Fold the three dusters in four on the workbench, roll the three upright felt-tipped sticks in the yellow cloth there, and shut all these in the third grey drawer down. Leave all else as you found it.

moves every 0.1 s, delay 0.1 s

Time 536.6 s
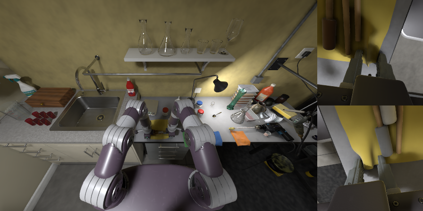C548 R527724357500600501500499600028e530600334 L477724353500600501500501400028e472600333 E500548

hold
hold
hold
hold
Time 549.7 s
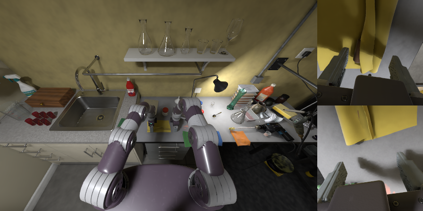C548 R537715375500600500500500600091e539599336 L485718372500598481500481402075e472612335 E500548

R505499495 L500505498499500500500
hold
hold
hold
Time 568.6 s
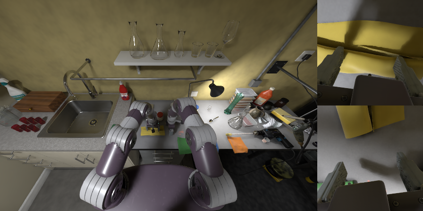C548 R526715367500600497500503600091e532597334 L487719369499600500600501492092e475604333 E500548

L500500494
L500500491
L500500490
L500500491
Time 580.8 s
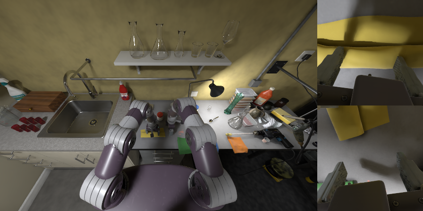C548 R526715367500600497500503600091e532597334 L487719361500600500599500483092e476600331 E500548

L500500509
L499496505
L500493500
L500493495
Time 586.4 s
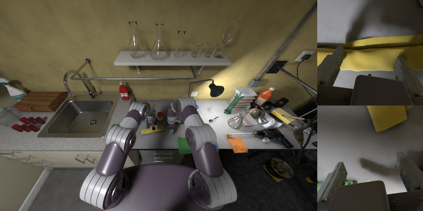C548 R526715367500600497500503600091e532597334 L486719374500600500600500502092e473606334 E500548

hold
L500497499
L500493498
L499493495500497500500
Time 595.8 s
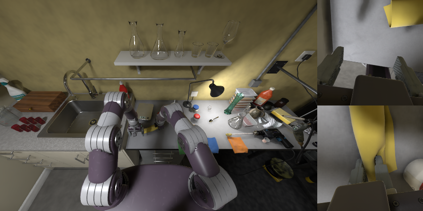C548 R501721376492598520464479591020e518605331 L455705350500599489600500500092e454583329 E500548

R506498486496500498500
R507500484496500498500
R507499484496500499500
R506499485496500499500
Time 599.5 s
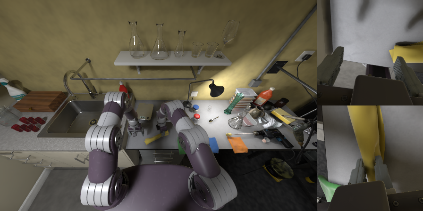C548 R509714357506598482464519591020e518600331 L455705350500599490600500500092e454583329 E500548

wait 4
R500499500
R499499501499500499500
R499499502498500499500
R499500503498500499500
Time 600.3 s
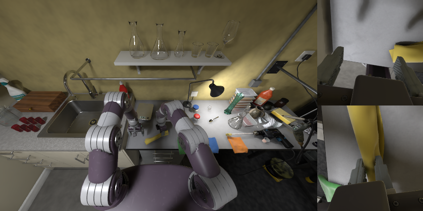C548 R508714358507598481464520591020e518601331 L455705350500599490600500500092e454583329 E500548

R499501505498500499500
R498501505497500499500
R498502504497500499500
R498503504498500499500
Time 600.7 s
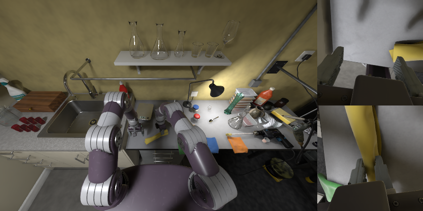C548 R508715360509597477464525590020e518605332 L455705350500599490600500500092e454583329 E500548

R498504504498500499500
R499504504497500499500
R499504504
R500505501499500500500
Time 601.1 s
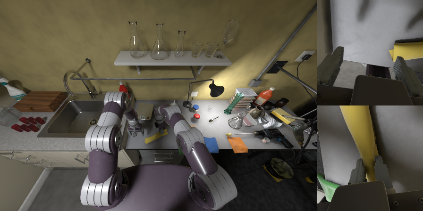C548 R507717362510596473465529589020e517611332 L455705350500599490600500500092e454583329 E500548

R500503499
hold
hold
hold
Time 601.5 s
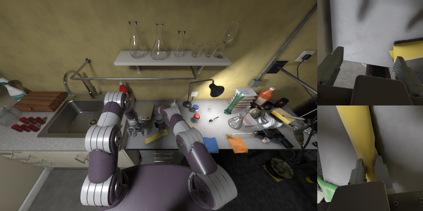C548 R507718362510596472465529589020e517614332 L455705350500599490600500500092e454583329 E500548

hold
hold
hold
hold
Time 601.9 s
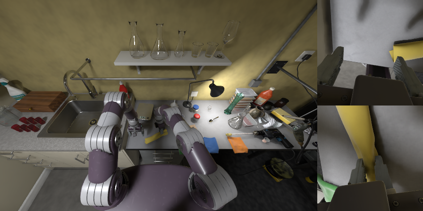C548 R507718362510596473465529589020e517614332 L455705350500599490600500500092e454583329 E500548

hold
hold
hold
hold
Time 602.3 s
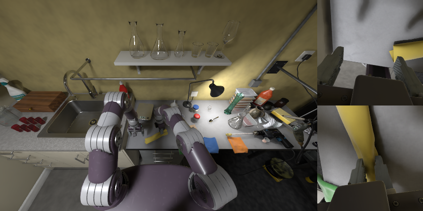C548 R507718362510596473465529589020e517614332 L455705350500599490600500500092e454583329 E500548

hold
hold
hold
hold
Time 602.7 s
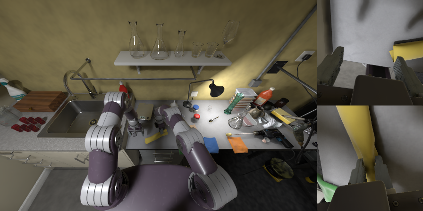C548 R507718362510596473465529589020e517614332 L455705350500599490600500500092e454583329 E500548

hold
hold
hold
hold
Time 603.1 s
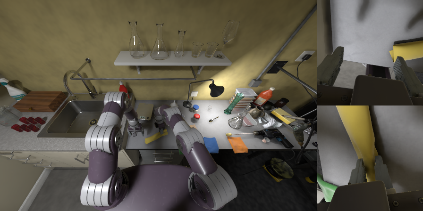C548 R507718362510596473465529589020e517614332 L455705350500599490600500500092e454583329 E500548

hold
hold
hold
hold
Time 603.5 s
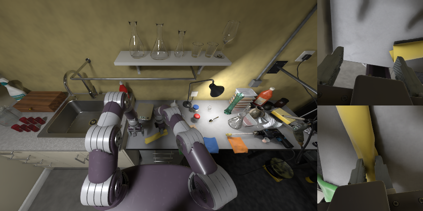C548 R507718362510596473465529589020e517614332 L455705350500599490600500500092e454583329 E500548

hold
hold
hold
hold
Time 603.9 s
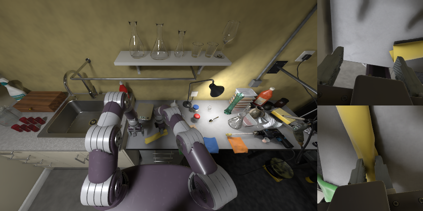C548 R507718362510596473465529589020e517614332 L455705350500599490600500500092e454583329 E500548

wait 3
R501500499
R500501500501500500500
R500502501502500500500
R499502501503500501500
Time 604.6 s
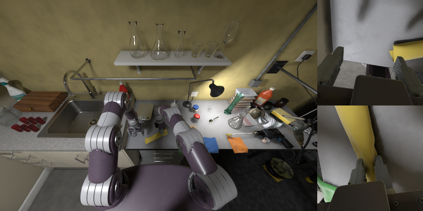C548 R506719363510596473465529589020e517614332 L455705350500599490600500500092e454583329 E500548

R499503502503500501500
R500504502503500501500e500500502
R500504501503500501500e500500502
R500504500502500501500e500502501
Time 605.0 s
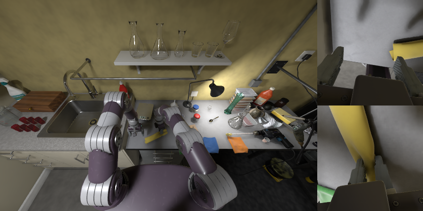C548 R506720364509597477464524590020e517613333 L455705350500599490600500500092e454583329 E500548

R500503500
R501503499501500500500
hold
hold
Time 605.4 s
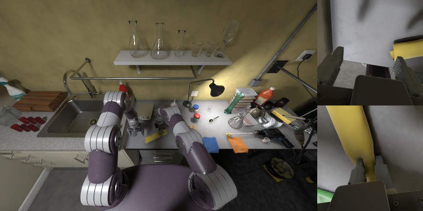C548 R506721364509597479464523591020e517613333 L455704350500599490600500500092e454583329 E500548

hold
R501500499500500500515
R501500499500500500511
hold
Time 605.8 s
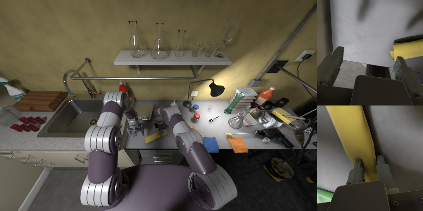C548 R506721364509597479464523591035e517613333 L455704350500599490600500500092e454583329 E500548

hold
hold
hold
R500499499
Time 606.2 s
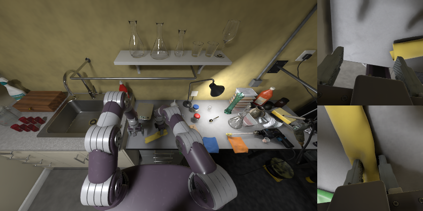C548 R506721364509597479464523591031e517613333 L455704350500599490600500500092e454583329 E500548

hold
hold
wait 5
R501496500
R500493501501500501503
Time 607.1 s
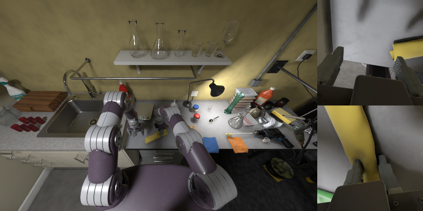C548 R506721364509597479464523591031e517613333 L455704350500599490600500500092e454583329 E500548

R500490501502500501500
R500488500502500501507
R498487500503500501500
R497487498504500501508
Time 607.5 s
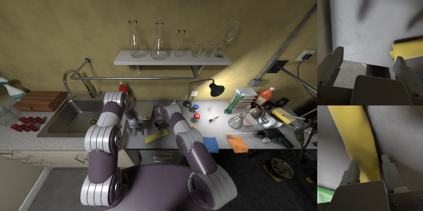C548 R506717365507598482464520591041e517609333 L455704350500599489600500500092e454583329 E500548

R494487494505500502500
R492488491505500503507
R491492489505500502500
R491495489505500502504
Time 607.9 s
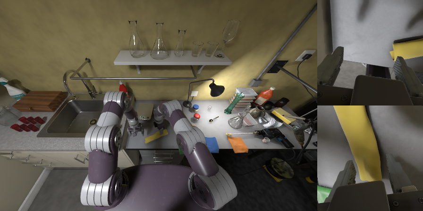C548 R503712363505599489464512592056e516599331 L455704350500599489600500500092e454583329 E500548

R491497489505500502500
R491498489504500502504
R491498490503500502500
R492498490503500501500
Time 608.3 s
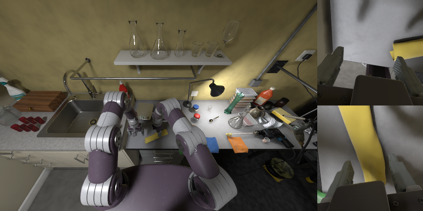C548 R499711359502600496463504593064e513594328 L455704350500599489600500500092e454583329 E500548

R494498492503500501500
R496499494
R498500496
hold
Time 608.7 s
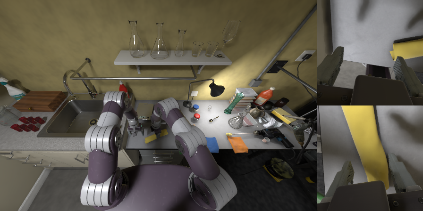C548 R496711356501600500463500593064e510592326 L455704350500599490600500500092e454583329 E500548

hold
hold
R500500499500500500503
R499502499501500500506
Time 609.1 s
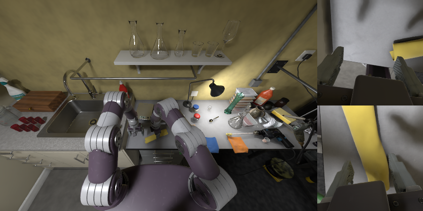C548 R495711356501600500463500593066e510592326 L455704350500599490600500500092e454583329 E500548

R499505499
R499507498500500500503
R498508498
R498509499
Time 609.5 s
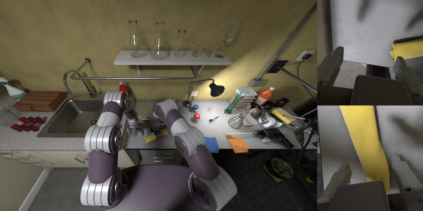C548 R495714355501600500463500593073e509594326 L455704350500599490600500500092e454583329 E500548

R499509499
R500509499
R500509499
R500510499500500501503
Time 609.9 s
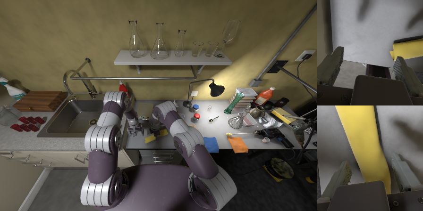C548 R494718356501600500463500593073e508598326 L455704350500599490600500500092e454583329 E500548

R500509499
R500507499
R500505499
R501503499
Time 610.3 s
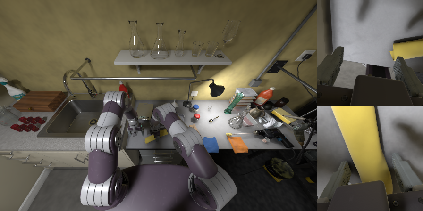C548 R494722355500600500463500593076e508602327 L455704350500599490600500500092e454583329 E500548

R501501499
hold
hold
R501500499500500500497
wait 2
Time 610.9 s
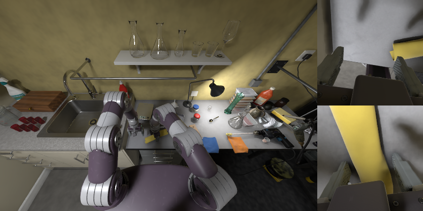C548 R494723355500600500463500593075e508603327 L455704350500599490600500500092e454583329 E500548

R500498499501500500497
hold
R501499499500500500497
hold
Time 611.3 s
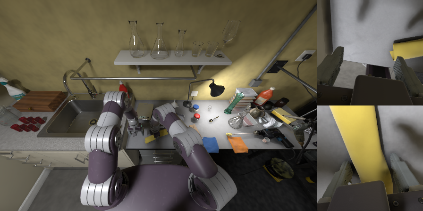C548 R494723355500600501463499593070e508603327 L455704350500599490600500500092e454583329 E500548

R501499500500500500497
hold
R500499499500500500497
hold
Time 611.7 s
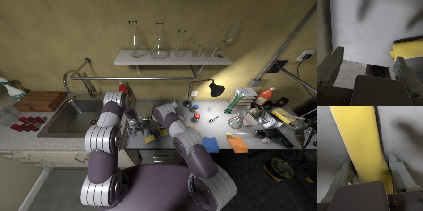C548 R494723355500600500463500593064e508603327 L455704350500599490600500500092e454583329 E500548

R501500499500500500497
R501500499
R501499499500500500497
hold
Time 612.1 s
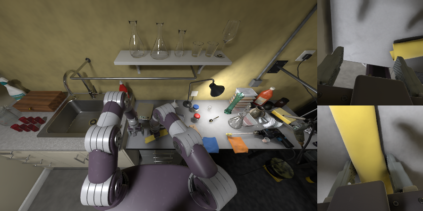C548 R494723355500600500463500593058e508603327 L455704350500599490600500500092e454583329 E500548

R500499499500500500497
hold
R501499499500500500497
hold
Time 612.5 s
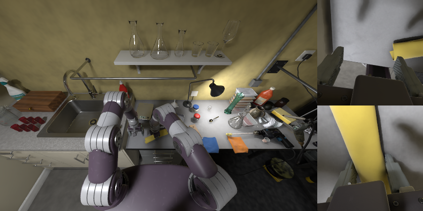C548 R494723355500600500463500593052e508603327 L455704350500599490600500500092e454583329 E500548

R501499499500500500497
hold
R500499500501500500497
hold
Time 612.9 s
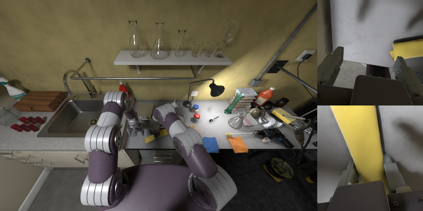C548 R494723355500600500463500593046e508603327 L455704350500599490600500500092e454583329 E500548

R500499499500500500497
hold
R501499499500500500497
hold
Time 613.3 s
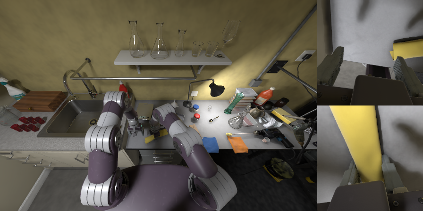C548 R493723355501600500463500593041e508603327 L455704350500599490600500500092e454583329 E500548

hold
hold
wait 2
R501500499500500500497
hold
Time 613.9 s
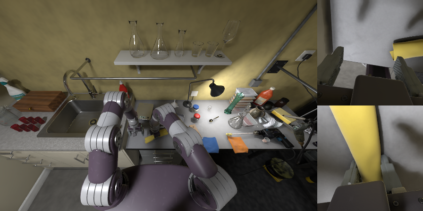C548 R494723355501600500463500593038e508603327 L455704350500599490600500500092e454583329 E500548

R500499499500500501497
hold
R501499499500500500497
hold
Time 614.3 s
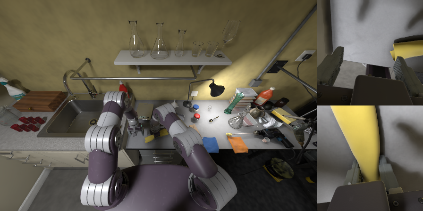C548 R494723355500600500463500593032e508603327 L455704350500599490600500500092e454583329 E500548

R500499499500500500497
hold
R501500499500500500497
hold
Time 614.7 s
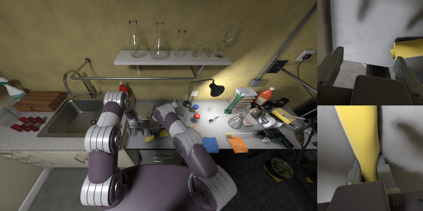C548 R493723355500600500463500593027e508603327 L455704350500599490600500500092e454583329 E500548

R501500499500500500497
hold
R501499499500500500497
hold
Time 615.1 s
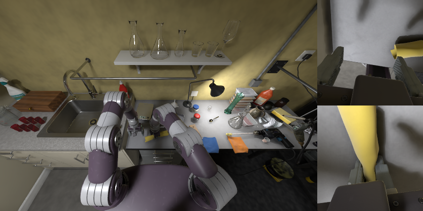C548 R494723355500600500463500593022e508603327 L455704350500599490600500500092e454583329 E500548

hold
hold
hold
hold
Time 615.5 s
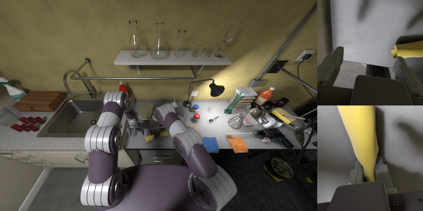C548 R494723355500600500463500593021e508603327 L455704350500599490600500500092e454583329 E500548

hold
hold
hold
hold
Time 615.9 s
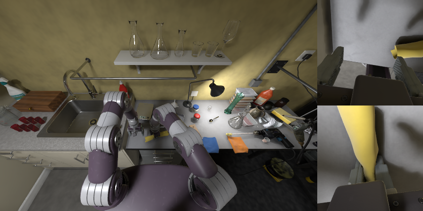C548 R494723355500600500463500593021e508603327 L455704350500599490600500500092e454583329 E500548

hold
hold
hold
R499499501500501500500
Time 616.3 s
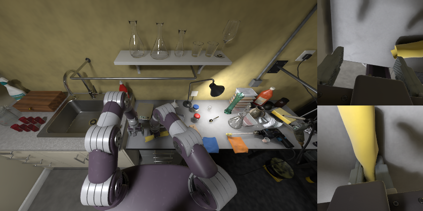C548 R494723355500600500463500593021e508603327 L455704350500599490600500500092e454583329 E500548

R499498503500502500500
R498498505501504500500
R498499507501505500500
R497499508500505500500
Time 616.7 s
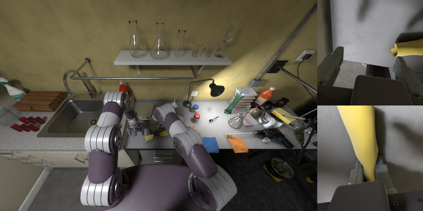C548 R493723357500600500466500594021e508603327 L455704350500599490600500500092e454583329 E500548

R497499509500506500500
R497499509500507500500
R497499510500506501500
R497499510500506501500
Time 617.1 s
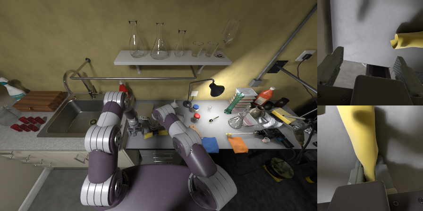C548 R492723361501600500475500597021e508606328 L455704350500599490600500500092e454583329 E500548

R496499509501507500500
R496499510501507500500
R497499509500506500500
R497499509500506500500
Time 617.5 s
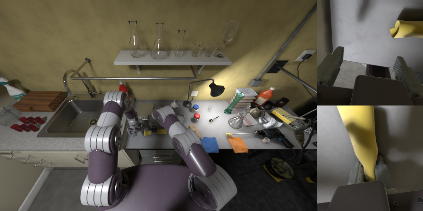C548 R490723366500600500485500599021e508609328 L455704350500599490600500500092e454583329 E500548

R497499510501506500500
R497499510501506500500
R497499510500506500500
R497499510500506501500
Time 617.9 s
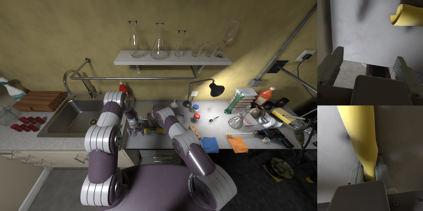C548 R488723370501600500494500600021e509613329 L455704350500599490600500500092e454583329 E500548

R498499508501505501500
R498499505501504500500
R498499504500503500500
hold
